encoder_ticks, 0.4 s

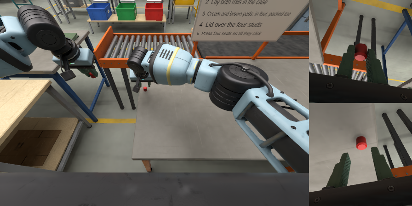R joints 112 -4 -93 59 66 -76 66, 640 54 63, 37 -1 -93, 1 100 -1, 37. L joints 125 52 -88 106 78 -82 54, 574 266 187, 38 -1 -93, 1 100 0, 21. Torso joints 390. Base. Head 0 53. Camera 194 0 485, 60 0 -80, 0 -100 0
3326,2007,991,2716,2800,1183,2805,37,3466,2644,1044,3257,2934,1114,2664,21,390,0,0,2048,2049,2651

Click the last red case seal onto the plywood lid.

3306,1986,988,2673,2790,1202,2790,37,3466,2644,1044,3257,2934,1114,2664,0,390,0,0,2048,2048,2651
